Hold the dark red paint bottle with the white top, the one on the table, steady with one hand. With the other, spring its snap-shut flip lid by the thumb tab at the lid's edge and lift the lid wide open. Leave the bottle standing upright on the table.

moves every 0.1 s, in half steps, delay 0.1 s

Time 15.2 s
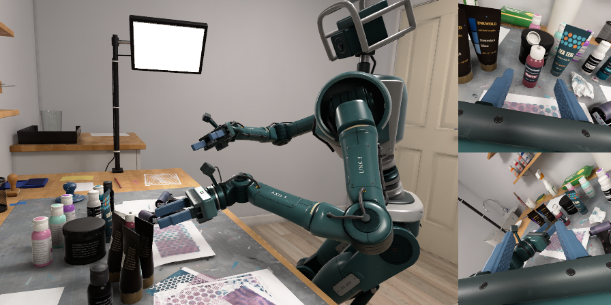C509 R479532479459508409425553539061e558532579 L464567420409529471469500595062e570557388

L514488503
hold
hold
hold
hold
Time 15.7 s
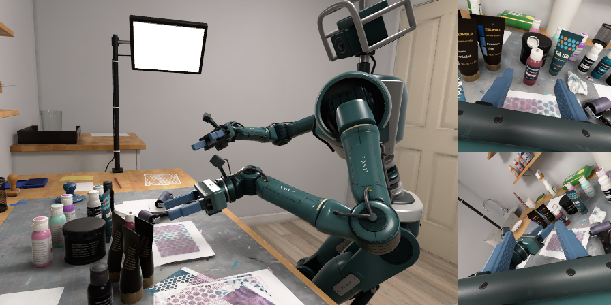C509 R479532479459508409425553539061e558531579 L465565420409529470469500595062e571557387

hold
hold
hold
hold
hold
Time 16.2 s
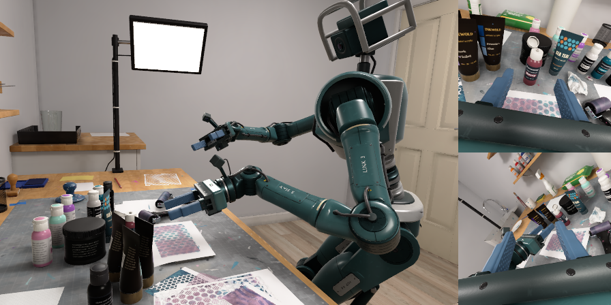C509 R479532479459508409425553539061e558531579 L465565420409529470469500595062e571557387

done
